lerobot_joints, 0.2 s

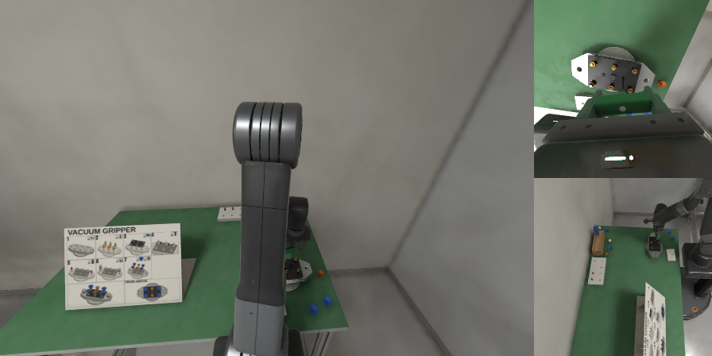R joints 14 26 112 0 42 -29, 383 -149 997, 0 0 -100, 26 -97 0, 75. Torso joints 533. Base. Camera -79 -8 1601, 87 -7 -49, -8 -100 0
{"j1.pos": 14.1, "j2.pos": 26.2, "j3.pos": 111.7, "j4.pos": -0.3, "j5.pos": 42.2, "j6.pos": -28.8, "grip.pos": 68, "t1.pos": 533.1, "forward.pos": 0.0, "left.pos": 0.0, "turn_left.pos": 0.0}

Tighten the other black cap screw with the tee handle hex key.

{"j1.pos": 14.0, "j2.pos": 26.6, "j3.pos": 112.1, "j4.pos": -0.2, "j5.pos": 41.0, "j6.pos": -0.3, "grip.pos": 59, "t1.pos": 532.8, "forward.pos": 0.0, "left.pos": 0.2, "turn_left.pos": 0.0}
